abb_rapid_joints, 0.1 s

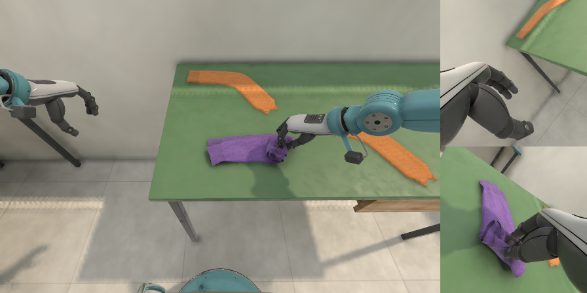R joints 118 54 -137 112 93 -14 -8, 489 -192 844, 6 8 -99, 55 83 10, 0, tips 16 47 124, 23 61 126, 4 60 124. L joints 60 76 -47 118 68 -64 27, 501 339 934, 0 0 -100, -97 25 0, 56, tips 15 -11 124, 21 -82 125, 4 -82 125. Torso joints 245. Base. Head 0 54. Camera 166 0 1289, 58 0 -81, 0 -100 0
T_ROB_R: MoveAbsJ [118.3,54.4,-136.7,112.2,93.4,-13.7,-7.5], vmax, fine, tool0;
T_ROB_R: g_MoveTo 0.0;
T_ROB_R: Set_thumb [15.8,47.1,124.2];
T_ROB_R: Set_index [22.6,61.1,125.5];
T_ROB_R: Set_middle [3.7,59.6,124.2];
T_ROB_L: MoveAbsJ [60.2,75.9,-47.2,117.8,67.9,-63.5,26.5], vmax, fine, tool0;
T_ROB_L: g_MoveTo 55.7;
T_ROB_L: Set_thumb [15.3,-11.2,124.1];
T_ROB_L: Set_index [21.1,-82.0,125.3];
T_ROB_L: Set_middle [4.0,-81.8,125.1];
Set_torso [244.7];
Set_base [0.0,0.0,0.0];
Set_head [0.0,54.3];

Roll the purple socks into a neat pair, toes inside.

T_ROB_R: MoveAbsJ [116.8,47.8,-127.3,108.4,102.8,-28.4,-15.4], vmax, fine, tool0;
T_ROB_R: Set_thumb [18.5,71.2,112.8];
T_ROB_R: Set_index [20.5,43.5,118.9];
T_ROB_R: Set_middle [4.2,53.0,121.4];
T_ROB_L: MoveAbsJ [60.2,76.1,-47.1,118.1,68.1,-63.5,26.6], vmax, fine, tool0;
T_ROB_L: g_MoveTo 55.9;
T_ROB_L: Set_thumb [15.4,-10.9,124.2];
T_ROB_L: Set_index [20.4,-82.4,125.1];
T_ROB_L: Set_middle [4.0,-82.0,125.0];
Set_torso [243.8];
Set_base [0.0,0.1,0.0];
